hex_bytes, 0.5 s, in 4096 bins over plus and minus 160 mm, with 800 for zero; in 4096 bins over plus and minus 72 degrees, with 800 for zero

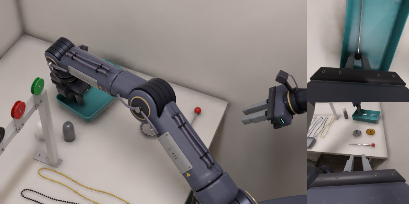R 299 996 843, -75 64 17, 22 0 98, 24. L -191 1117 995, 9 98 15, 85 0 -53, 21. Camera 1137, 3 75 66, 100 -4 0

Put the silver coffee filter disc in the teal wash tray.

8007FF801800800800C807FE800800800800800B69
